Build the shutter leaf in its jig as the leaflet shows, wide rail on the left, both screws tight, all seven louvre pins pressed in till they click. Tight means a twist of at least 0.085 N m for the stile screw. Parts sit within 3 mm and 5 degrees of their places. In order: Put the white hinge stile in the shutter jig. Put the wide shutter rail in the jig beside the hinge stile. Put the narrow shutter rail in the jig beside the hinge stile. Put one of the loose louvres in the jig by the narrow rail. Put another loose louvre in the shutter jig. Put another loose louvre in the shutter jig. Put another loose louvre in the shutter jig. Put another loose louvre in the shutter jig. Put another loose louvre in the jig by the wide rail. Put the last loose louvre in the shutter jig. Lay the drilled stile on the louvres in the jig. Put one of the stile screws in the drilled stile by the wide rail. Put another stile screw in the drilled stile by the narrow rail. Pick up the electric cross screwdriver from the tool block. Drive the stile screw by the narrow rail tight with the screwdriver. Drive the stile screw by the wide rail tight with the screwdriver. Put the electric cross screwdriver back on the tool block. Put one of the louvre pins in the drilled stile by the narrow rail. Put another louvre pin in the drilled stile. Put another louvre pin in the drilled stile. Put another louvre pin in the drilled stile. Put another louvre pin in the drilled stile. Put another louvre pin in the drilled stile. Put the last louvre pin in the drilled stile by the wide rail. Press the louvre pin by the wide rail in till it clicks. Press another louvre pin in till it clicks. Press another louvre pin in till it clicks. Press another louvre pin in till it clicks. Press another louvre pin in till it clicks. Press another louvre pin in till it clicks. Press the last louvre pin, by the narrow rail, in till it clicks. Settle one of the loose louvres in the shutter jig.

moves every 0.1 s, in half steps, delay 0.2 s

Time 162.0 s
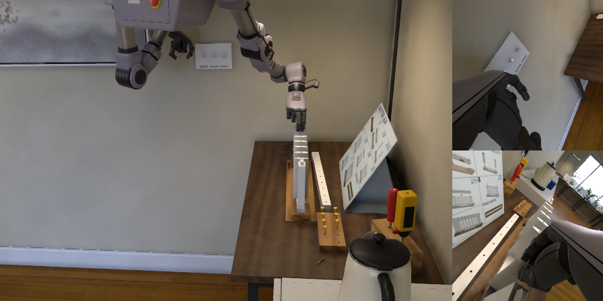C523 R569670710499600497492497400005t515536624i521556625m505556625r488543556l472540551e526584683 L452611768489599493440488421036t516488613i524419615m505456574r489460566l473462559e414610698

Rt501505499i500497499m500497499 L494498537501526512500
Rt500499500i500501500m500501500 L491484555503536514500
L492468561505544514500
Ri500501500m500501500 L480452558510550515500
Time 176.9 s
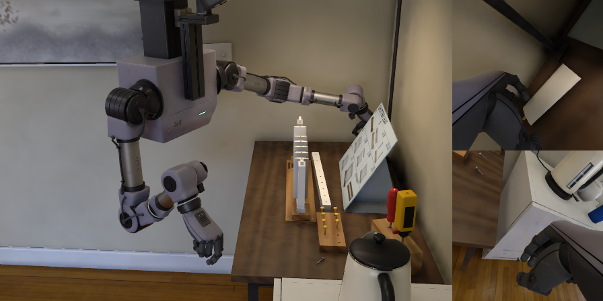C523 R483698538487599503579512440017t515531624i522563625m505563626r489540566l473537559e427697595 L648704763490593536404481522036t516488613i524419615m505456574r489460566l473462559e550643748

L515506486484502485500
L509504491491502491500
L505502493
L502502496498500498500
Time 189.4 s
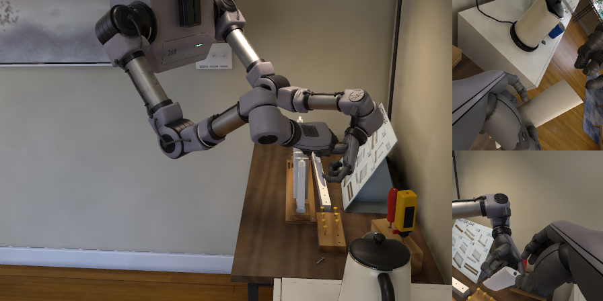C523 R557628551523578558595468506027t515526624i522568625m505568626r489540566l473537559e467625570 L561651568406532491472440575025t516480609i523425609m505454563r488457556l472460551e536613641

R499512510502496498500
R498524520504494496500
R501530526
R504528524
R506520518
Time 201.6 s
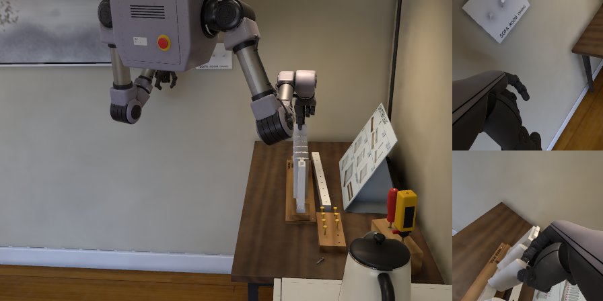C523 R566663697500600500512500599005t515535624i521555625m505554625r488543556l472540550e534629600 L434641766490599492453488413036t516488614i524419615m505457574r489460566l473462559e407641691

hold
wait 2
R500500502502496500500
R500502502504492498500
R500502500504490498500
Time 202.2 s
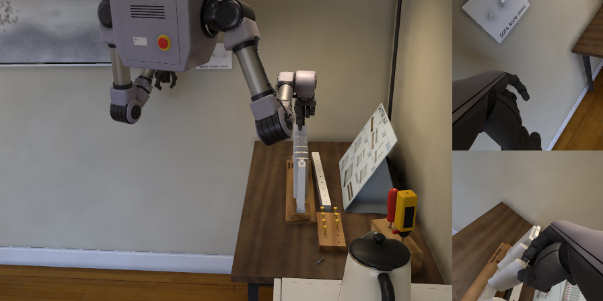C523 R567663698500600500512500599005t515535624i521555625m505554625r488543556l472540550e534629600 L434641766490599492453488413036t516488614i524419615m505457574r489460566l473462559e407641691

R498502500502492498500
R500504500
R500506502
R500504500
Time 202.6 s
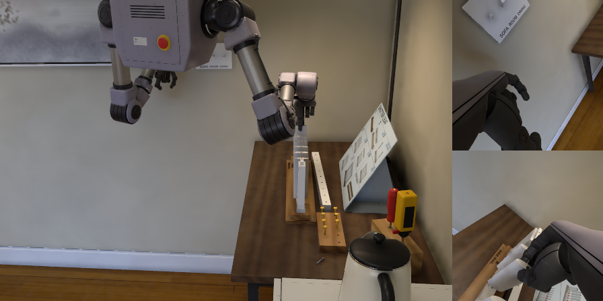C523 R567664698502600502506498600005t515535624i521555625m505554625r488543556l472540550e535628599 L434641766490599492453488413036t516488614i524419615m505457574r489460566l473462559e407641691

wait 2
R500500500
R500502500
R500504500
R500506500
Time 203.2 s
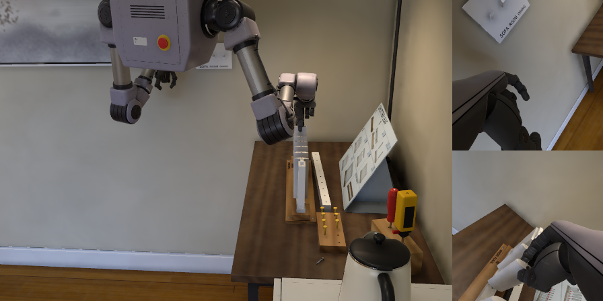C523 R566665698502600502506498600005t515535624i521555625m505554625r488543556l472540550e535629599 L434641766490599492453488413036t516488614i524419615m505457574r489460566l473462559e407641691

R500508500
R500508500
R500510500
R500512500
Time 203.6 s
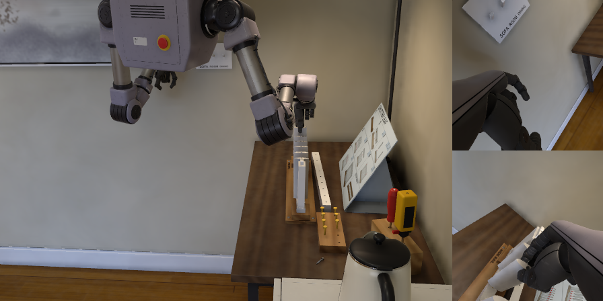C523 R566666698502600502506498600005t515535624i521555625m505554625r488543556l472540550e534629599 L434641766490599492453488413036t516488614i524419615m505457574r489460566l473462559e407641691

R500512500
R500510500
R500508500
hold
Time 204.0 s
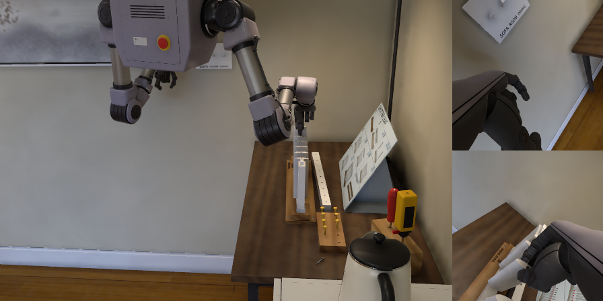C523 R566668698502600502506498600005t515535624i521555625m505554625r488543556l472540550e532630600 L434641766490599492453488413036t516488614i524419615m505457574r489460566l473462559e407641691

hold
R500500500
Rt501521493
Rt501511497i500494498m500495498
Rt501500500i500499500m500499500
Rt501500500i500501500m500501500
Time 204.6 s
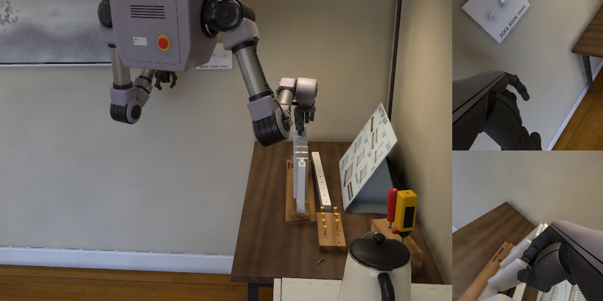C523 R566669698502600502506498600005t515535624i521555625m505555625r488543556l472540550e532630600 L434641766490599492453488413036t516488614i524419615m505457574r489460566l473462559e407641691

Rt500499500
Ri500501499m500501499
Rt500499499m500501499
Rt500496499i501505500m500505500
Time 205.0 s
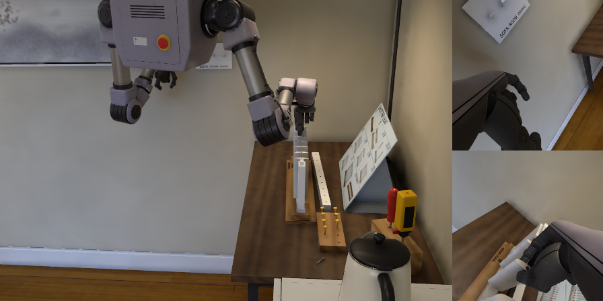C523 R566669698502600502506498600009t516533625i521557626m505556626r488543556l472540550e532630600 L434641766490599492453488413036t516488614i524419615m505457574r489460566l473462559e407641691

Rt500492499i501510500m500510500r500498505l500499504
Rt500493500m500510500r500497506l501497505
Rt500497500r500498508l501497506
Rl500499505
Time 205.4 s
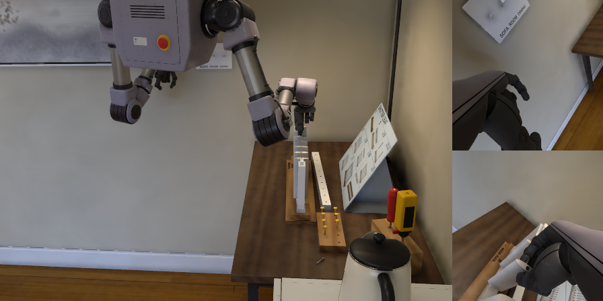C523 R566669698502600502506498600017t515529624i522562625m505561625r488542557l472540551e532630600 L434641766490599492453488413036t516488614i524419615m505457574r489460566l473462559e407641691

Rr500500504
R500490500l500501502
R500472500
R500456500l500500501
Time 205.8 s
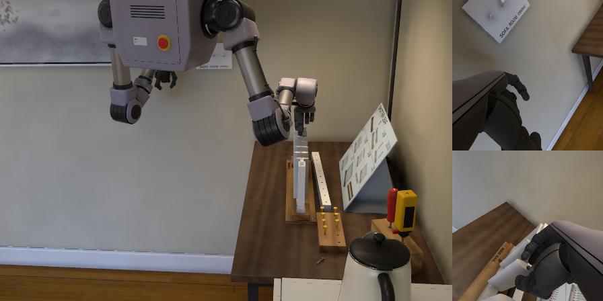C523 R566669698502600502506498600027t515526624i522567625m505568625r489540565l473537558e532630600 L434641766490599492453488413036t516488614i524419615m505457574r489460566l473462559e407641691

R500452500
R500464500
R500482500
hold
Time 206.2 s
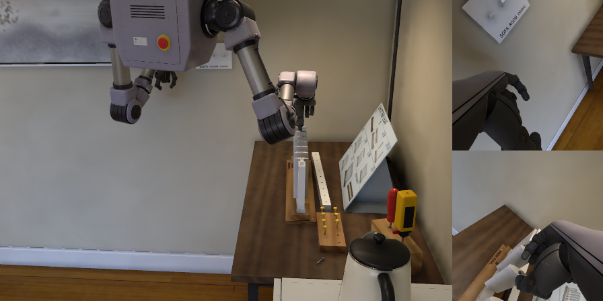C523 R566662698502600502506498600027t515526624i522567625m505568625r489540566l473538559e536628598 L434641766490599492453488413036t516488614i524419615m505457574r489460566l473462559e407641691

hold
hold
R500500500t500499501i500502501
Rt499491502i501512502m500506501r500499505l500500501
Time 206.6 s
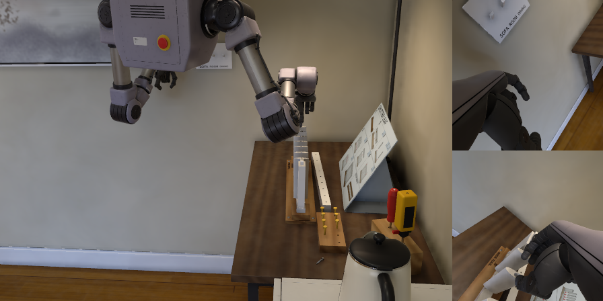C523 R566659698502600502506498600027t515526624i522567625m505568625r489540566l473538559e538627598 L434641766490599492453488413036t516488614i524419615m505457574r489460566l473462559e407641691

Rt499478502i502524502m500519502r500501525l501497514
Rt500469499i503532499m500526502r499527550l499510539
Rt501471497m500527500r496554550l492542547
Ri501514497m500522498r495563528l487563528
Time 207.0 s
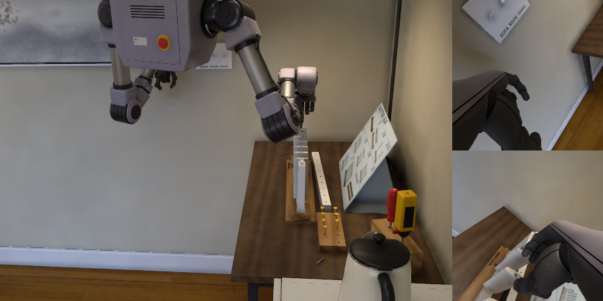C523 R566659698502600502506498600046t515517626i523580628m505575626r489538574l473536563e538627598 L434641766490599492453488413036t516488614i524419615m505457574r489460566l473462559e407641691

Rt500492498m500513498r497537506l490549506
Rr498518498l494526494
Rr499507499l498510496
R510494501496494496500t500507501i500496501m500497500r500499499l503485504
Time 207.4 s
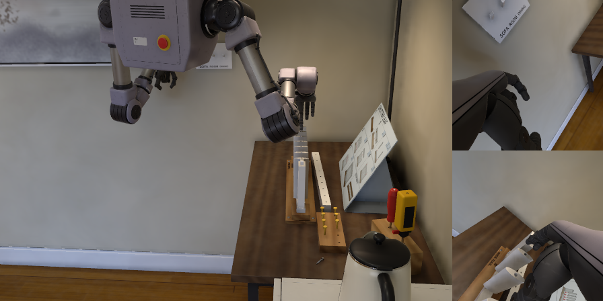C523 R566659698502600502506498600096t515488623i526604625m505605626r485599623l463592607e538627598 L434641766490599492453488413036t516488614i524419615m505457574r489460566l473462559e407641691

R530484503489482493500t500511502i499493501m500493500r501492500l505479505
R555482503483470490500t500513501i499490500m500490500r501489500l501496502
R570486501479462488500t500512500i499490500m500489500r501490500l499505500
R578502496479454488500t500510500i499490500m500489500r501490500l499503500
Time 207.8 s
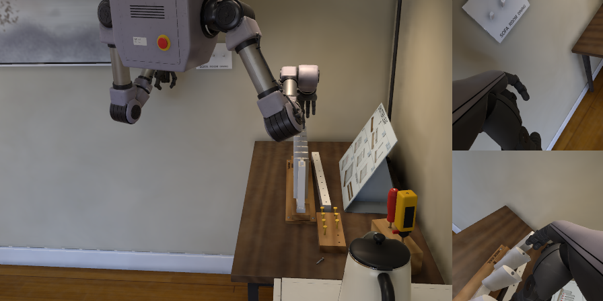C523 R569658698504600499500501600093t515494624i525601626m505603625r484600622l464585609e543625600 L433641766489599492453488413036t516488614i524419615m505457574r489460566l473462559e407641691

R583522490481448490500t500510500i499490500m500489500r501489500l501493501
R578546480481444496500t500510500i499490500m500489500r501489500l502490501
R559568470484442502500t500511500i499490500m500489500r501489500l502490500
R538584462489440507500t500508500i499490500m500489500r500495500l501496500
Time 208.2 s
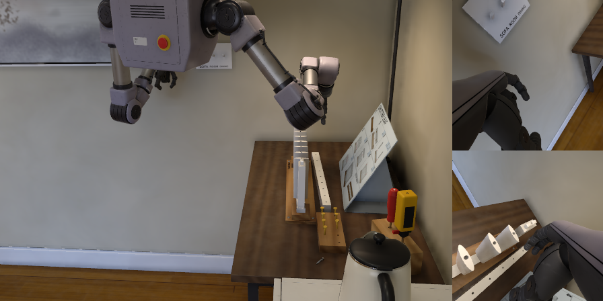C523 R586659697515598487468517593065t515508625i524587626m505589625r486587622l464586609e558620608 L434641766490599492453488413036t516488614i524419615m505457574r489460566l473462559e407641691

R522590456495440511500t500510498i500494499m500497499r500496500l501497500
R512588455501440514500t500498500i500499500m500499500
R502584458506440516500t500499500i500499500m500498500r500497500l501497500
R494576462510442515500t500509499i500494500m500496500
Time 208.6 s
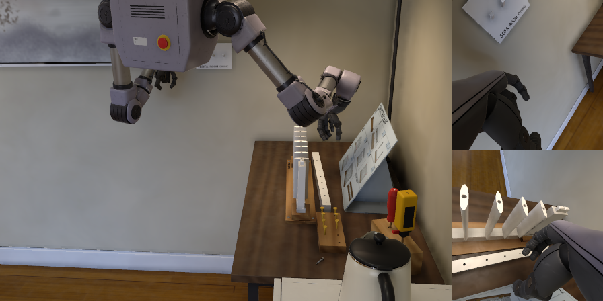C523 R595675689517598486431522569042t515519624i523575625m505577625r486578622l465578610e560621616 L434641766490599492453488413036t516488614i524419615m505457574r489460566l473462559e407641691

R483566474512444515500t502528493i499485497m500492498
R476554484510450515500t499500500i500499500m500499500
R468540497503458514500t499490502i500505501
R470524505499468508500
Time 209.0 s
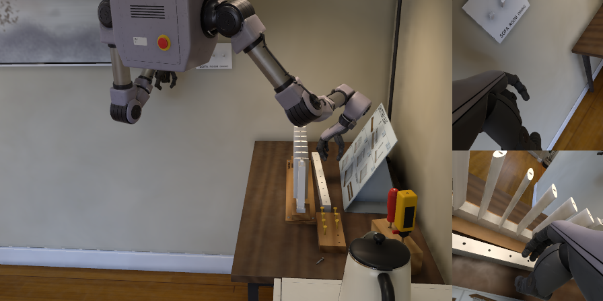C523 R594692681509600498407509535026t516530623i522569625m505573625r487575622l466575610e558624623 L434641766490599492453488413036t516488614i524419615m505457574r489460566l473462559e407641691

R477514508498478504500t500493501
R484508506498486504500i500501500
R492504503
R494502503498498500500
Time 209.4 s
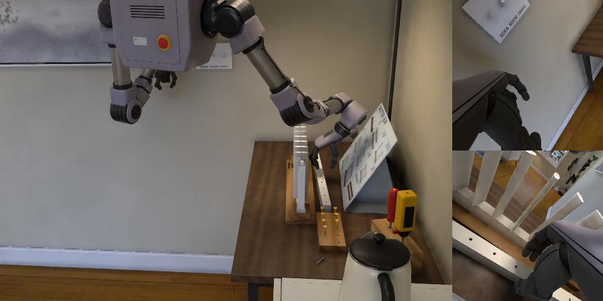C523 R588698682501600501401501511038t515520624i523574626m505574625r487575622l466575610e554627632 L434641766489599492453488413036t516488614i524419615m505457574r489460566l473462559e407641691

hold
hold
hold
R502518500500498500500
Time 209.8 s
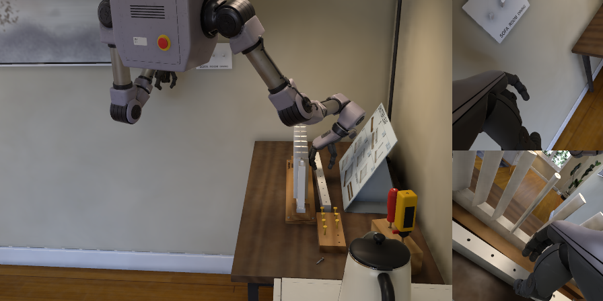C523 R586698682500600500400500508039t515520624i523574626m505574625r487575622l466575610e553627634 L434641766490599492453488413036t516488614i524419615m505457574r489460566l473462559e407641691

R500538502
R498544502
R500544500
R502536500500500500500
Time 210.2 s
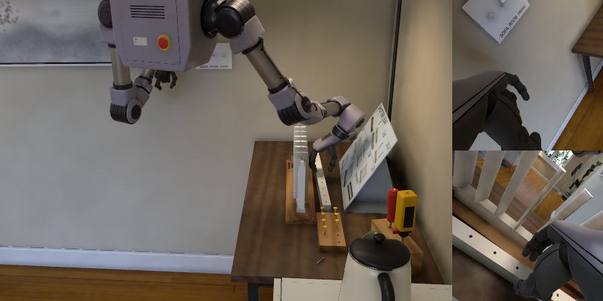C523 R586702683500600500400500507039t515520624i523574626m505574625r487575622l466575610e553628637 L434641766490599492453488413036t516488614i524419615m505457574r489460566l473462559e407641691

R500526502
R500512500
hold
hold
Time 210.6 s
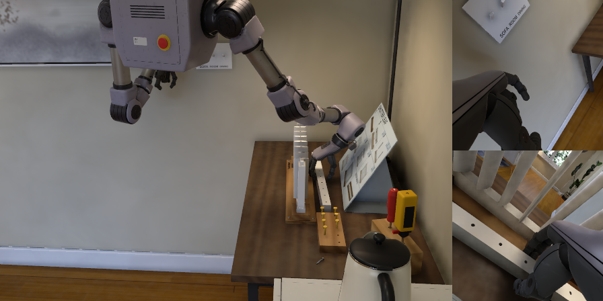C523 R586710683500600500400500507039t515520624i523574626m505574625r487575622l466575610e553627644 L434641766490599492453488413036t516488614i524419615m505457574r489460566l473462559e407641691

Rt500504500i500496500m500497500r500496500l501498500
Rt500505500i499494500m500495500r501494500l501496500
Rt500505500i500497500
Rt500504500i500501500m500495500r501494500l501496500
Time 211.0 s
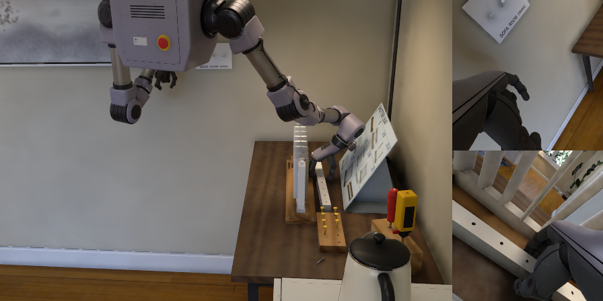C523 R586710683500600500400500507038t515520624i523574626m505574625r487574622l466575610e553627644 L434641766490599492453488413036t516488614i524419615m505457574r489460566l473462559e407641691

Rt500504500m500495500r501494500l501496500
Rt500504500m500495500r500499499l501495500
Rt500501500m500495500l501495500
Rt501509498i499493499m500498499r500497499
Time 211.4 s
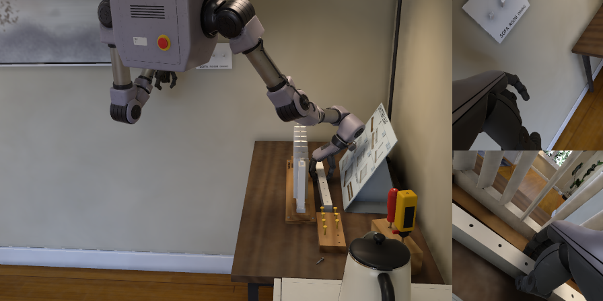C523 R586710683500600500400500507029t515526624i523572626m505568625r487567622l467569610e553627644 L434641766490599492453488413036t516488614i524419615m505457574r489460566l473462559e407641691

Rt503527490i499484496m500493497r500497499
Rt505542480i498476492m500489495r500495499
R500496500t506544477i498479492m500486494r500494498l500499500
R500486502i498477491m500484493l500495499
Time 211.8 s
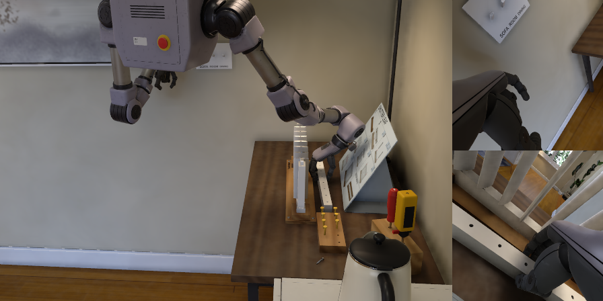C523 R586710683500600500400500507023t515528624i522567625m505567626r487566621l468565610e553627644 L434641766490599492453488413036t516488614i524419615m505457574r489460566l473462559e407641691

R500474500
R502466500l500496499
R502460498r501493498l500499500
R500456500
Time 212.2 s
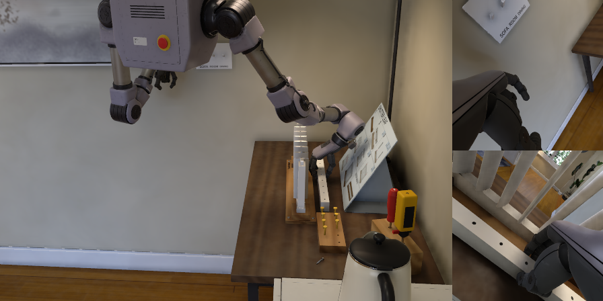C523 R586708683500600500400500507021t515530624i522567625m505567625r487566621l469562609e553627642 L434641766490599492453488413036t516488614i524419615m505457574r489460566l473462559e407641691

R500456500
R500462500
R500472500
hold
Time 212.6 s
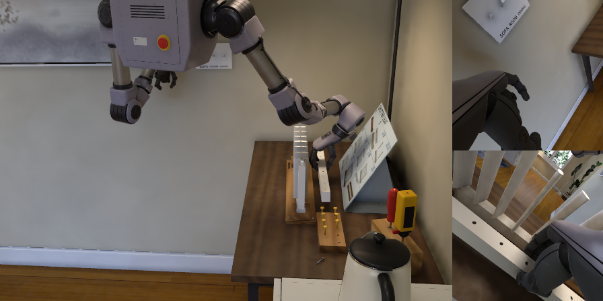C523 R586699683500600500400500507021t515530624i522567625m505567625r488566621l469561609e553627635 L434641766490599492453488413036t516488614i524419615m505457574r489460566l473462559e406641691

R500498500
Rl499499500
Rl499499500
Rl499500500
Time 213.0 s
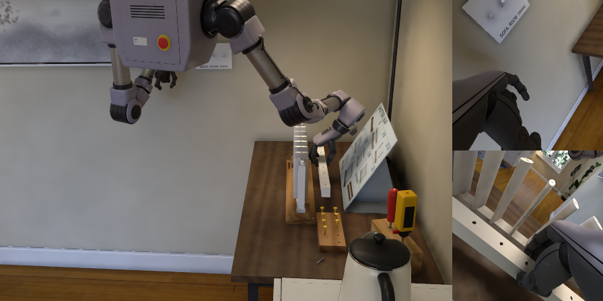C523 R586695682500600500400500507021t515530624i522567625m505567625r488566621l469561609e554627633 L434641766490599492453488413036t516488614i524419615m505457574r489460566l473462559e407641691

R502494498l498500500
R511474491502502500500l498500500
R522450480504502500500t505542477l498500500
R525424469506502499500l498500500
R517406468506502499500m500483493l498500500
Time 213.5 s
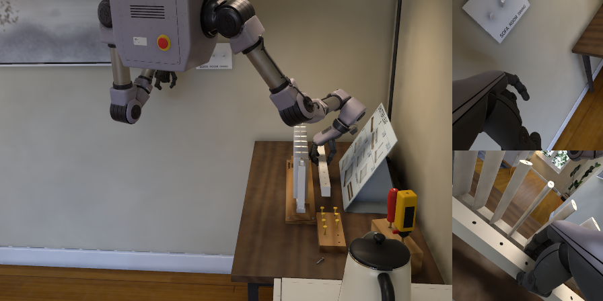C523 R587694682500600500400500508021t515530624i522567625m505567625r488566621l469561609e555626631 L434641766490599492453488413036t516488614i524419615m505457574r489460566l473462559e407641691

R493394475504500500500l498500500
R470386481504496500500l498500500
R445390489502494502500l498500500
R429394493498494504500l498500500
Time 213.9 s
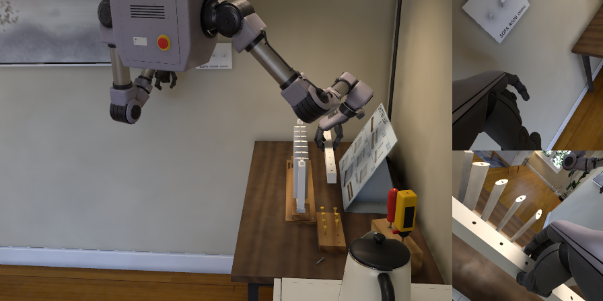C523 R590675676501600504400501509021t515530624i522567625m505567626r488566621l469561609e564616614 L434641766490599492453488413036t516488614i524419615m505457574r489460566l473462559e406641691

R417408494497496506500l498501500
R417428492495500507500l497501500
R429468489l497500500
R447506491500504504500r501492498l497501501
